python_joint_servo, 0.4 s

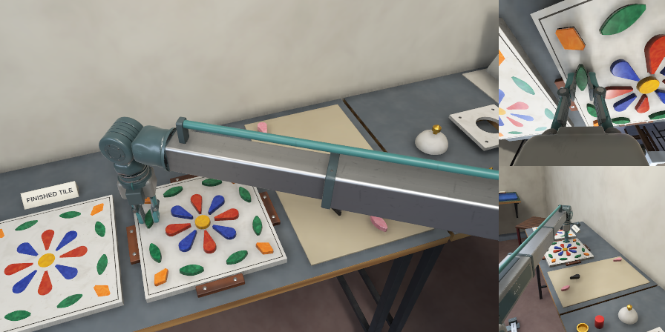R joints -47 91 269 269 0 -91 71, 728 731 33, 0 0 -100, -40 -92 0, 20. Torso joints 557. Base. Camera 69 776 780, 65 -30 -70, -46 -89 -4
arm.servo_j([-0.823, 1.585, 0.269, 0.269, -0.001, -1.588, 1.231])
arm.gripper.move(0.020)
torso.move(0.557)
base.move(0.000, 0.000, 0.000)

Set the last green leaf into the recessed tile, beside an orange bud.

arm.servo_j([-0.823, 1.583, 0.269, 0.269, -0.001, -1.587, 1.231])
arm.gripper.move(0.037)
